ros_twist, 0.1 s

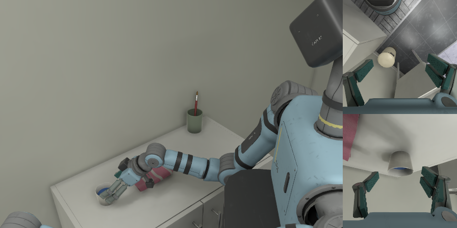R 571 -258 70, 70 -6 -71, 8 100 0, 100. L 552 212 191, 0 0 -100, 0 100 0, 120. Camera 246 520 871, 12 -84 -53, -99 -13 -2

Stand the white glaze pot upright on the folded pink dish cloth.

right_twist: {linear: {x: 0.065, y: -0.010, z: -0.091}, angular: {x: 0.00, y: 0.00, z: 0.00}}
right_gripper: {position: 0.100}
left_twist: {linear: {x: 0.000, y: 0.000, z: 0.000}, angular: {x: 0.00, y: 0.00, z: 0.00}}
left_gripper: {position: 0.120}
